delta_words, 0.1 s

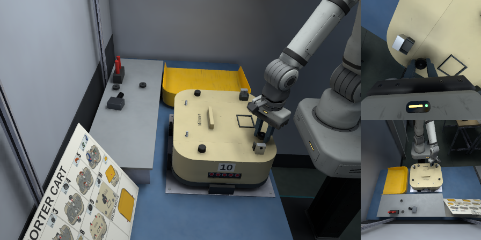R 297 613 696, 0 100 0, -65 0 76, 27. Base. Camera 769, 4 63 78, 100 -6 0

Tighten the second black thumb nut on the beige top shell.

R left 1 up 1 near 1 cw 1 close 6
